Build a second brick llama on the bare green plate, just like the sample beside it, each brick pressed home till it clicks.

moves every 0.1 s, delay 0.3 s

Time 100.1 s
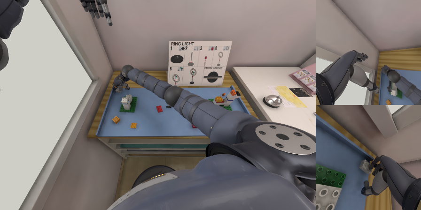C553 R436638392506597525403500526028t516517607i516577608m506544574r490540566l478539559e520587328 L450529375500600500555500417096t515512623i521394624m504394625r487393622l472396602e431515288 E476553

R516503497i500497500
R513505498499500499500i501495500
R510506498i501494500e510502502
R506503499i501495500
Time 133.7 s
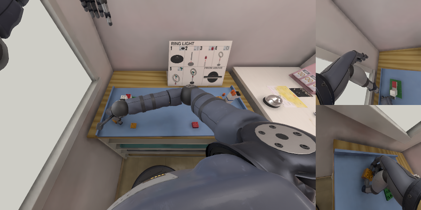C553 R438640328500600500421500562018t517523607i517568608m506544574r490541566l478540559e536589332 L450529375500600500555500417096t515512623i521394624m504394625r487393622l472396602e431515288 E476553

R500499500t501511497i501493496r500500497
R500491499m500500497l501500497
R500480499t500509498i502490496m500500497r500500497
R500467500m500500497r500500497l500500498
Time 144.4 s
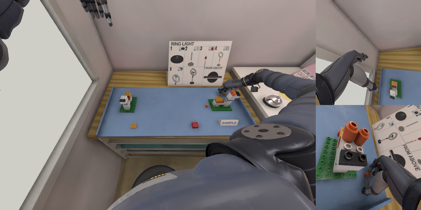C553 R617640379500600500413500550017t516519606i518558608m506543574r490540566l479539560e620560301 L450529375500600500555500417096t515512623i521394624m504394625r487393622l472396602e431515288 E476553

R492483498500501500500t501507499i501495497m500500497r500500497l500500498
R478479496500504500500t501504500i501495500m499500500r500500501l500501500
R463480494500507500500t501505500m500500501r500500501l500500501
R452483492500509500500t501504501
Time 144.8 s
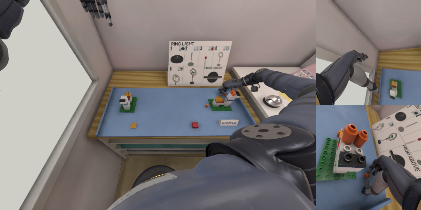C553 R617637378500600500413500550013t516521606i519555607m507543574r490540565l479539559e621557299 L450530375500600500555500417096t515512623i521394624m504394625r487393622l472396602e431515288 E476553

R447486491500510501500t501505500e508483484
R445488491500510501500t500505500
R444489491500510501500t500505500
R444491490499510500500t500505500
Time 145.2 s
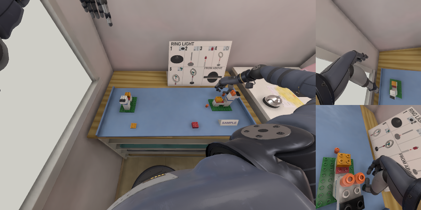C553 R600630376501600500419500559004t517528607i520551608m506543574r490540566l479539560e625547293 L450529375500600500555500417096t515512623i521394624m504394625r487393622l472396602e431515288 E476553

R444491491499510500500t500505500
R444490491500510501500t500505500
R444490491500511501500t500505500
R445491491500511500500t500505500
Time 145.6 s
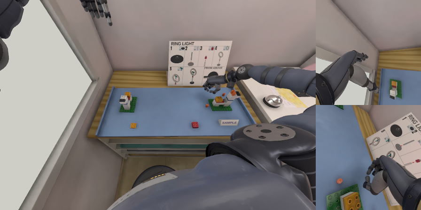C553 R580626373500600500427500569000t518533607i520551608m507543574r490540566l479539560e625545291 L450529375500600500555500417096t515512623i521394624m504394625r487393622l472396602e431515288 E476553

R445491492500511500500t500505500
R445490492500511500500t500503500
R445490492500511500500t500502498i500497498m500500499r500500499l500500499
R445490493501511500500t500502498m500500497r500500497l501500498
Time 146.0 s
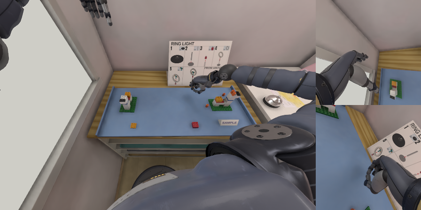C553 R556622369500600500438500579000t518538607i520551608m507543574r490540566l479539560e624549295 L450529375500600500555500417096t515512623i521394624m504394625r487393622l472396602e431515288 E476553

R446490492500511500500l501500497
R445490491500510500500m500500497r500500497e460535536
R445490491500510500500m500500497r500501498l500501498
R445491491500510500500
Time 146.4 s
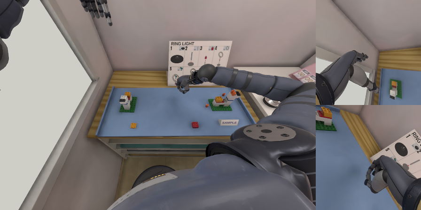C553 R529617365500600500453500588000t517540607i519551607m507543572r490540564l479539558e612569310 L450529375500600500555500417096t515512623i521394624m504394625r487393622l472396602e431515288 E476553

R445491491500511500500r500501498l500501499
R445491492500511500500m500500499l500501499
R445491491500510500500l500500499
R445490491500510500500t501502498i501498499e433506521
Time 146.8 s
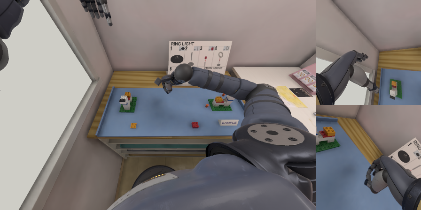C553 R506613361500600500467500594000t517540607i519551607m507543569r490541562l479540556e590581325 L450529375500600500555500417096t515512623i521394624m504394625r487393622l472396602e431515288 E476553

R445490490500510500500
R445491491500510500500
R445492491500509500500t500501499
R449494491500509500500
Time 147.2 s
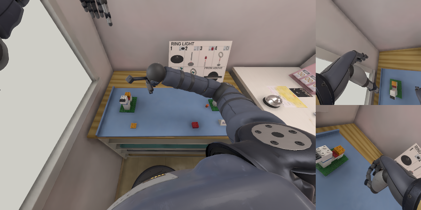C553 R483608358499600500482500598000t517540606i520551607m507544568r490541560l479540555e561585334 L450529375500600500555500417096t515512623i521394624m504394625r487393622l472396602e431515288 E476553

R454498492500508500500i500499499e448492497
R462502494500507500500t500502499e460489497
R472506495501505500500e472488498
R484509497501503500500e486493499
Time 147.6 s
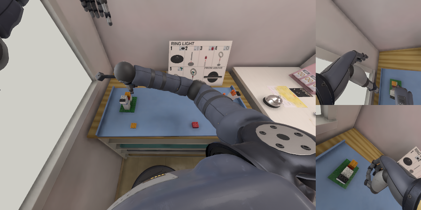C553 R463606355500600500495500600000t518539606i520551607m507543568r490541560l479540555e540585335 L451529375500600500555500417096t515512623i521394624m504394625r487393622l472396602e432515288 E476553

R494509499e497495501
R499506500e502495503
R501503501e503494503
Ri500498499e503494503
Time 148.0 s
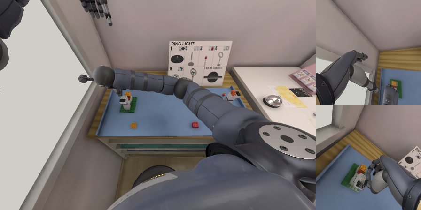C553 R450609353501600500503500600000t517539606i520551607m507543568r490541560l479540555e527580334 L450529375500600500555500417096t515512623i521394624m504394625r487393622l472396602e431515288 E476553

hold
R499500499e501493503
Re501492503
hold
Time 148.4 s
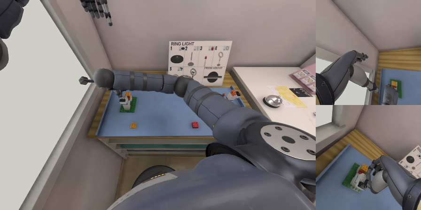C553 R450610353500600500503500600000t517539606i520551607m507543568r490541560l479540555e528578335 L450529375500600500555500417096t515512623i521394624m504394625r487393622l472396602e431515288 E476553

R501500500
hold
hold
R509501501500498500500
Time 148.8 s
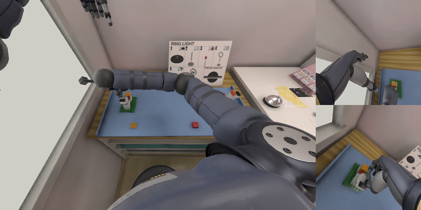C553 R450610353500600500503500600000t517539606i520551607m507543568r490541560l479540555e528576336 L451529375500600500555500417096t515512623i521394624m504394625r487393622l472396602e431515288 E476553

R521502503500496500500t500498500i499503500m500500501r499500501l500500501
R535504505499494500500t500492502i498512501m499500504r500499504l501499502e540502507
R544505507499493500500t500488500i498517501m500500502r500499505l500499504e552501506
R551506508500491500500t500488501m500500502r500500505l500499504e560501503
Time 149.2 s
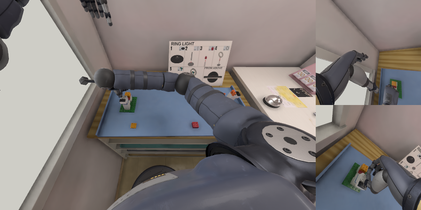C553 R452610353500600500501500600000t517539606i520551607m507543568r490541560l479540555e534576337 L450529375500600500555500417096t515512623i521394624m504394625r487393622l472396602e432515288 E476553

R554506508500490500500m500500502r500500502l500500502e565500498
R555506508500490500500t500497500m500500503r500500501e567497493
R555506508500490500500
R555506509500490500500
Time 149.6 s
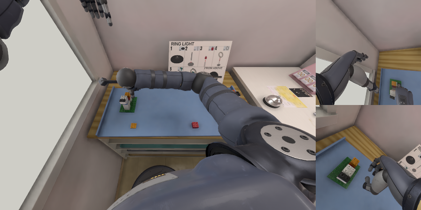C553 R468612356500600500491500600011t517528607i518566608m507543571r490540565l478539559e551577338 L450529375500600500555500417096t515512623i521394624m504394625r487393622l472396602e431515288 E476553

R555506509499490500500
R555507509499490500500
R555506509500490500500
R555506508500490500500
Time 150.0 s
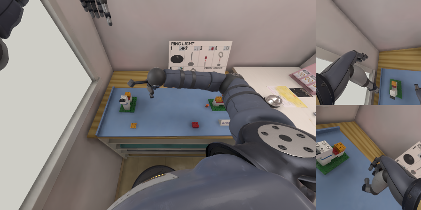C553 R495615360500600500474500597015t517525607i518568608m507543574r490540566l479539559e586574330 L450529375500600500555500417096t515512623i521394624m504394625r487393622l472396602e431515288 E476553

R555506508500490500500
R555506509500490500500
R555506509500490500500
R554506509500490500500
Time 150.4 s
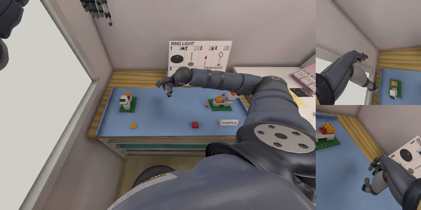C553 R518618363500600500460500592015t517525607i518568608m507543574r490540566l479539559e609565315 L450529375500600500555500417096t515512623i521394624m504394625r487393622l472396602e431515288 E476553

R554507509500490500500
R555507509500489500500
R555506508500489500500
R555505509500490500500
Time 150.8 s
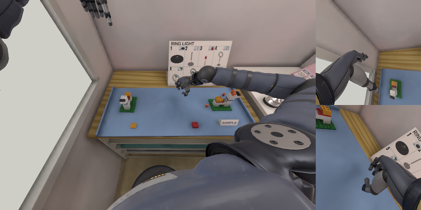C553 R542621367500600500447500585015t517525607i518568608m507543574r490540566l479539559e621555300 L450529375500600500555500417096t515512623i521394624m504394625r487393622l472396602e431515288 E476553

R555506509500490500500
R554507509500489500500
R554507508500489499500
R554506508500489500500
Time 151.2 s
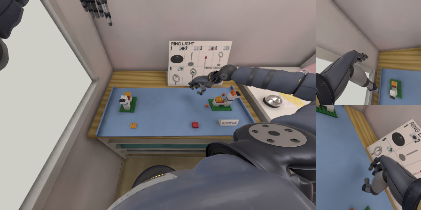C553 R566623371500600500435500576015t517525607i518568608m507543574r490540566l479539559e625548292 L450529375500600500555500417096t515512623i521394624m504394625r487393622l472396602e431515288 E476553

R554506508500489500500
R553507509500489500500
R552509509500490500500
R549512508500491499500
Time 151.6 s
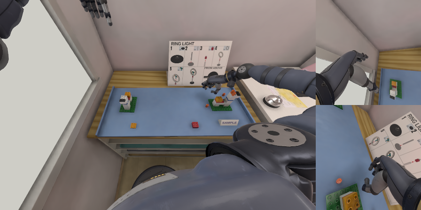C553 R589626374500600499424500565015t517525607i518568608m507543574r490540566l479539559e626547291 L450529375500600500555500417096t515512623i521394624m504394625r487393622l472396602e431515288 E476553

R543514507500492499500
R529518504500494499500
R516522502
R507519501500499499500
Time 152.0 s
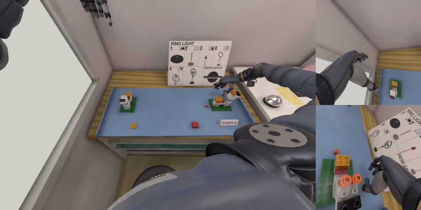C553 R611630378500600499416500554015t517525607i518568608m507543574r490540566l479539559e623553297 L450529375500600500555500417096t515512623i521394624m504394625r487393622l472396602e431515288 E476553

R502513500
R500507500
R500503500
hold
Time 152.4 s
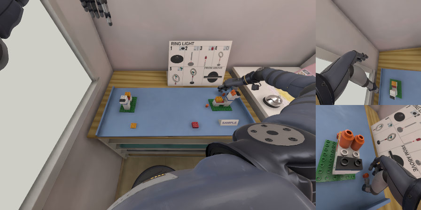C553 R617638379500600499413500550015t517525607i518568608m507543574r490540566l479539559e620558302 L450529375500600500555500417096t515512623i521394624m504394625r487393622l472396602e431515288 E476553

hold
hold
hold
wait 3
R500499499501499501500t500505500i500495500
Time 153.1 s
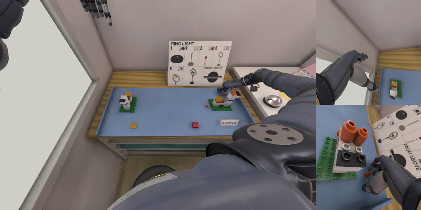C553 R617640379501600499413501550015t517525607i518568608m507543574r490540566l479539559e620559302 L450529375500600500555500417096t515512623i521394624m504394625r487393622l472396602e431515288 E476553

hold
Ri500495500
Rt500502500i501495500
Ri501495500
Rt500502500i501494500
Rt500503500i500494500
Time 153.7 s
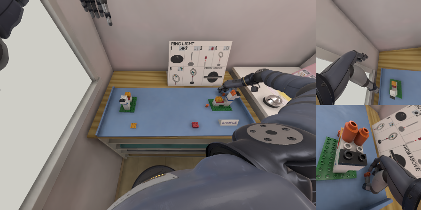C553 R617640379500600500413500549008t517530607i518563608m507543574r490540566l479539559e620559302 L450529375500600500555500417096t515512623i521394624m504394625r487393622l472396602e431515288 E476553

Rt500500499i500498499
Rt501504497i501496496m500500498r500500498l500500499
Rt501508496i502493495m500500497r500500497l501500497
Rt501509496i502492495m500500497
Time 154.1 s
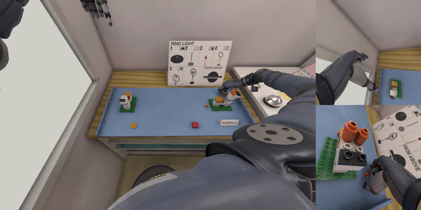C553 R617640379500600500413500549004t517531607i518558609m507543574r490540566l479539559e620559302 L450529375500600500555500417096t515512623i521394624m504394625r487393622l472396602e431515288 E476553

Rt500509496i501490495m500500497r500500497l501501497
R499498500i501490495m500500497r500500497l501500498
R497491499m500500497l500500498
R492483498500501500500m500500497r500500497l500500498
